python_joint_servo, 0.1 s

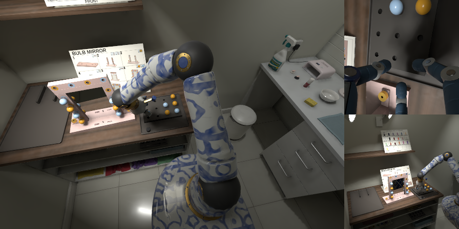R joints -2 43 45 109 -76 57 -64, 517 201 103, 41 -25 -88, -81 34 -48, 38, tips 0 -27 146, 24 13 147, -24 13 147. Torso joints 582. Base. Head -10 55. Camera 11 139 755, 56 -10 -82, -17 -99 0
arm.servo_j([-0.043, 0.751, 0.778, 1.908, -1.333, 0.996, -1.114])
arm.gripper.move(0.038)
arm.move_thumb(0.000, -0.027, 0.146)
arm.move_index(0.024, 0.013, 0.147)
arm.move_middle(-0.024, 0.013, 0.147)
torso.move(0.582)
base.move(0.000, 0.000, 0.000)
head.move(-0.171, 0.964)

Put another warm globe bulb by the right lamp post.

arm.servo_j([0.253, 0.788, 0.879, 1.869, -1.086, 0.929, -1.476])
head.move(-0.169, 0.964)
